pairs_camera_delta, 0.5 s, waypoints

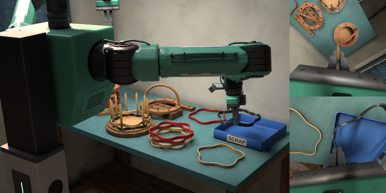R 377 105 1672, 14 95 28, 35 -31 89, 3. L -176 -354 2005, 5 95 32, -100 4 4, 9. Base. Camera 746, -4 -95 -32

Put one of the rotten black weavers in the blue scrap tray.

R: position x=+47 y=+17 z=-7 rotation rx=+0.2 ry=+3.3 rz=+0.8 grip=-3 | L: position x=+0 y=+0 z=-1 rotation rx=+0.0 ry=+0.0 rz=-0.1 grip=-8 | base forward=+0 left=+0 turn_left=+0.0
